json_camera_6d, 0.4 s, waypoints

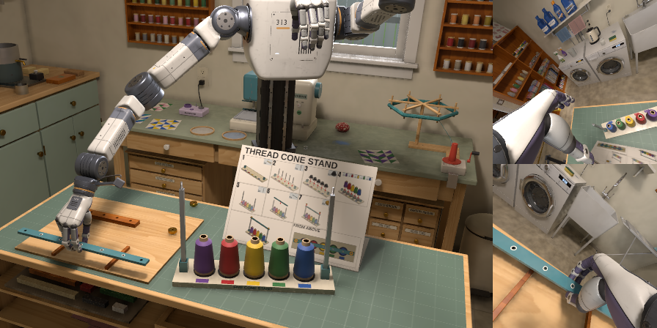R -465 225 1397, -3 92 40, -34 37 -86, 19, tips 15 30 124, 24 64 125, 6 64 125, -10 40 60, -21 39 54. L 130 -297 1193, -2 91 40, -16 -40 90, 96, tips 15 12 123, 21 -106 124, 4 -106 125, -13 -107 122, -28 -104 102. Base. Camera 840, 2 -92 -40
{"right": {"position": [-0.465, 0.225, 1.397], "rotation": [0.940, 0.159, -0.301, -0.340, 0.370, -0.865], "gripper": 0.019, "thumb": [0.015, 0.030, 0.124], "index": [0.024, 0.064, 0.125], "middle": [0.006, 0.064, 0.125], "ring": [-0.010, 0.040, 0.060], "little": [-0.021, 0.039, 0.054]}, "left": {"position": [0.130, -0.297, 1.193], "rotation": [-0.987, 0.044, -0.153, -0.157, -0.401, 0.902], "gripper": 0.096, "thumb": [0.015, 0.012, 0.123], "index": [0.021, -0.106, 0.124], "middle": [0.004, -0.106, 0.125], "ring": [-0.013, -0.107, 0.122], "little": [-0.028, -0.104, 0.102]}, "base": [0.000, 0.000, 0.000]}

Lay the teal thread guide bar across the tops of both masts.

{"right": {"position": [-0.404, 0.177, 1.352], "rotation": [0.955, 0.136, -0.264, -0.297, 0.378, -0.877], "gripper": 0.005, "thumb": [0.017, 0.047, 0.119], "index": [0.023, 0.054, 0.122], "middle": [0.006, 0.057, 0.122], "ring": [-0.010, 0.041, 0.057], "little": [-0.021, 0.041, 0.052]}, "left": {"position": [0.131, -0.298, 1.194], "rotation": [-0.987, 0.044, -0.153, -0.157, -0.401, 0.903], "gripper": 0.096, "thumb": [0.015, 0.012, 0.123], "index": [0.021, -0.106, 0.124], "middle": [0.004, -0.106, 0.125], "ring": [-0.013, -0.107, 0.122], "little": [-0.028, -0.104, 0.102]}, "base": [0.000, 0.000, 0.000]}
